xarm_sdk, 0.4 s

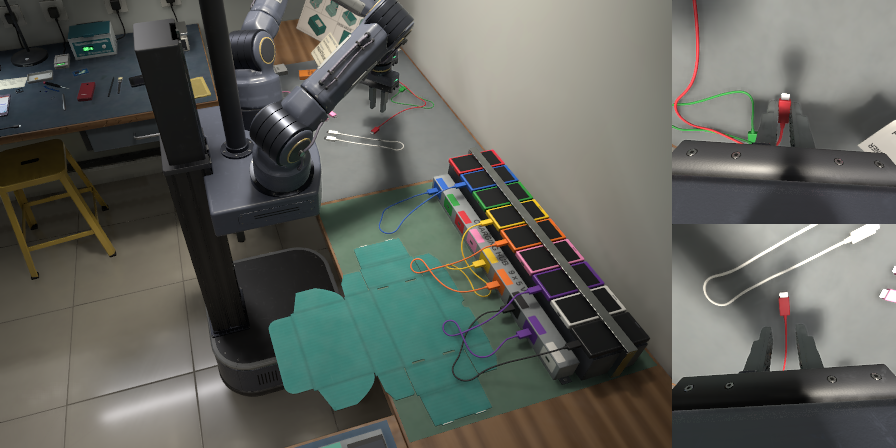R 422 149 90, 0 0 -100, -63 78 0, 26. L 492 332 60, 0 -1 -100, -59 81 0, 12. Base. Camera -86 -1170 998, 19 68 -71, 96 -28 -2
right.set_servo_cartesian([422.4, 148.9, 89.7, -179.8, -0.2, -141.2])
right.set_gripper_position(200)
left.set_servo_cartesian([492.1, 331.7, 60.5, -179.7, -0.3, -143.6])
left.set_gripper_position(92)
base.move(0.0, 0.0, 0.0)

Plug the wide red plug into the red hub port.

right.set_servo_cartesian([423.1, 152.3, 81.9, -179.9, -0.1, -140.2])
left.set_servo_cartesian([491.6, 331.0, 60.5, -179.8, -0.3, -143.6])
left.set_gripper_position(0)
base.move(0.2, 0.0, 0.0)
